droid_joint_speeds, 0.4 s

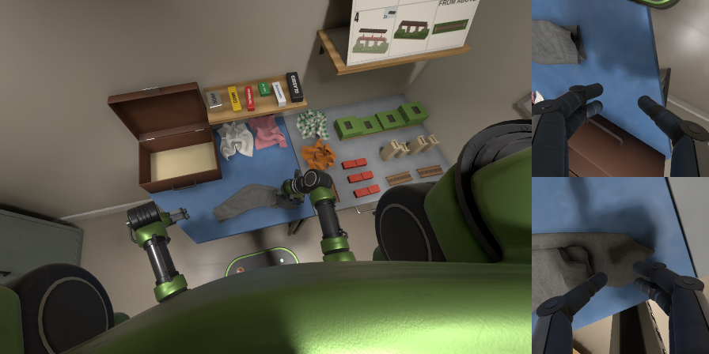R joints 7 -19 105 39 -75 101, 358 -186 44, 0 0 -100, -42 -91 0, 31, tips 0 -24 146, 12 23 147, -12 23 147. L joints 15 -20 113 -15 -84 -88, 370 270 86, 26 -36 -89, -17 89 -41, 42, tips 0 30 145, 12 -29 147, -12 -29 146. Torso joints 756. Base. Camera 90 -14 939, 40 -10 -91, -24 -97 0

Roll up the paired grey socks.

[0.04, 0.02, -0.15, 0.03, 0.08, -0.12, 0.75, 0.000, 0.000, 0.000, 0.000, 0.000, 0.000, 0.000, 0.000, 0.000, 0.00, 0.00, 0.00, 0.00, 0.00, 0.00, 0.67, 0.000, 0.000, 0.000, 0.000, 0.000, 0.000, 0.000, 0.000, 0.000, 0.000, 0.000, 0.000, 0.000]
